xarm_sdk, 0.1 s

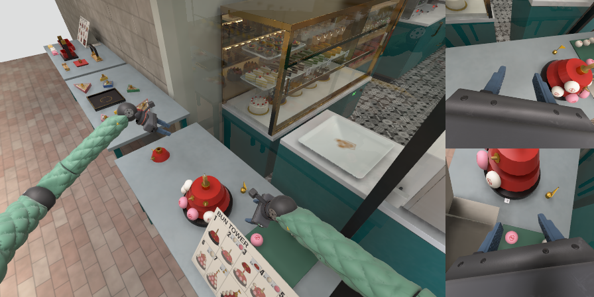R 766 -102 212, 21 54 -82, 96 6 29, 72. L 916 460 289, 54 -54 -64, -71 -71 0, 56. Base. Camera 313 -254 998, 61 39 -69, 53 -85 -1
right.set_servo_cartesian([765.9, -101.5, 212.1, 160.6, -29.9, 103.8])
right.set_gripper_position(559)
left.set_servo_cartesian([915.6, 460.1, 289.1, 180.0, -50.2, -45.1])
left.set_gripper_position(433)
base.move(0.0, 0.0, 0.0)

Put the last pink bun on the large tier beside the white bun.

right.set_servo_cartesian([761.6, -132.5, 168.3, 167.4, -36.0, 102.2])
left.set_servo_cartesian([915.6, 460.0, 289.0, 180.0, -50.1, -45.1])
